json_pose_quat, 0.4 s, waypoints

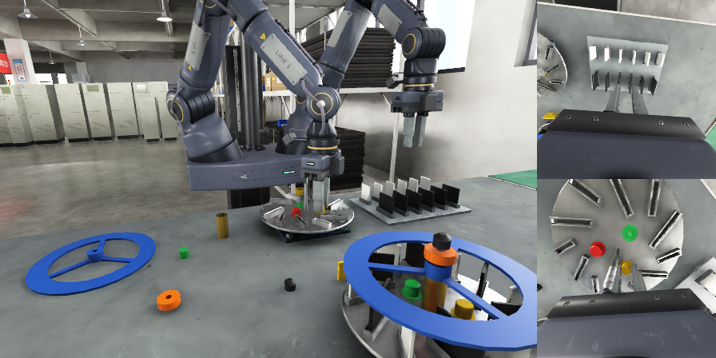R 408 54 52, 1 0 -100, -64 77 -1, 16. L 379 316 172, 0 0 -100, 0 100 0, 19. Base. Camera 976 -228 296, -92 26 -28, 28 96 -3
{"right": {"position": [0.408, 0.054, 0.052], "rotation": [0.002, -0.340, 0.940, -0.003], "gripper": 0.016}, "left": {"position": [0.379, 0.316, 0.172], "rotation": [0.001, 0.001, -1.000, 0.000], "gripper": 0.019}, "base": [0.000, 0.000, 0.000]}

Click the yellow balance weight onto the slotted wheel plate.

{"right": {"position": [0.407, 0.052, 0.040], "rotation": [0.000, -0.341, 0.940, -0.005], "gripper": 0.000}}
